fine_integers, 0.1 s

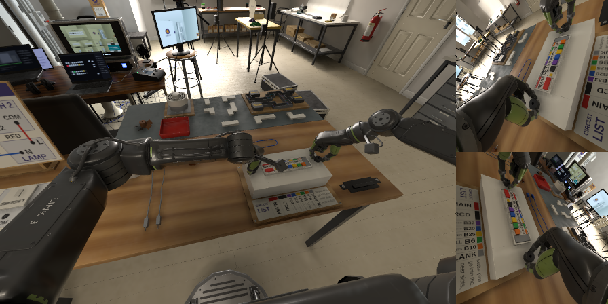R 456 -423 94, 0 0 -100, 65 76 0, 9, tips 12 29 124, 16 62 125, 7 44 69, -10 40 61, -21 39 55. L 443 -161 94, 1 1 -100, -79 61 0, 8, tips 12 -31 124, 22 -63 126, 6 -44 69, -10 -40 61, -21 -39 55. Camera 103 -16 565, 68 -11 -73, -16 -99 0
45646,-42276,9363,-10959,-29387,-28,881,1165,2932,12387,1582,6228,12463,658,4397,6938,-980,4014,6133,-2058,3944,5501,44346,-16119,9381,-13802,28113,52,762,1198,-3073,12376,2221,-6312,12585,615,-4358,6890,-983,-4001,6132,-2074,-3937,5524

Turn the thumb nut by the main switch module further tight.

45546,-42187,9441,-15769,-27094,-33,0,1889,5527,11483,1934,3989,11585,658,4396,6642,-981,4065,5842,-2029,3948,5388,44248,-16308,9468,-8852,30061,19,0,1896,-5565,11477,1984,-3844,11525,615,-4358,6593,-990,-4009,5961,-2077,-3935,5324
